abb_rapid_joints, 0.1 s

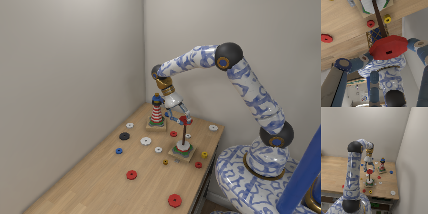R joints -18 35 -14 89 6 91 132, 428 57 234, -55 -7 -83, -52 -75 41, 59, tips 0 -12 148, 58 35 147, -29 17 147. Torso joints 573. Base. Camera 2 738 843, 53 -64 -56, -76 -65 2
MoveAbsJ [-18.0,35.3,-13.9,88.6,6.3,90.7,132.4], vmax, fine, tool0;
g_MoveTo 59.4;
Set_thumb [0.0,-11.7,147.8];
Set_index [58.5,34.5,146.7];
Set_middle [-29.1,16.6,146.6];
Set_torso [572.8];
Set_base [0.0,0.0,0.0];

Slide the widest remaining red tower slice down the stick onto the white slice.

MoveAbsJ [-18.0,35.9,-13.9,89.3,6.4,89.2,132.3], vmax, fine, tool0;
g_MoveTo 44.1;
Set_thumb [0.0,-8.3,146.7];
Set_index [50.7,29.2,148.0];
